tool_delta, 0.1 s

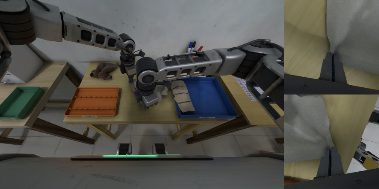R 13 400 211, 0 100 0, 46 0 -89, 2. L -65 410 376, 0 100 0, 45 0 -89, 2. Base. Head 0 56. Camera 445, 0 83 56, 100 0 0

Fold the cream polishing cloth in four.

R504497493500500499498 L499501482500500497498 B500500500 E499499
